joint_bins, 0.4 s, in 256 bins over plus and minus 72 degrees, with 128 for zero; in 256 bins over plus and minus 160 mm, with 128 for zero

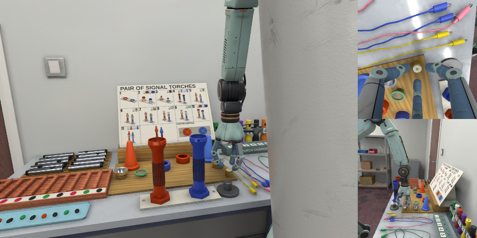R joints 19 41 111 7 20 -145, 408 -151 55, 0 0 -100, -50 87 0, 35, tips 0 -25 146, 23 13 147, -22 13 146. Torso joints 272. Base. Camera -134 303 351, 88 -43 -19, -45 -89 -3

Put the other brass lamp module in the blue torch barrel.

128 131 128 131 124 125 65 128 128 128 128 128 128 128 128 128 128 128 128 128
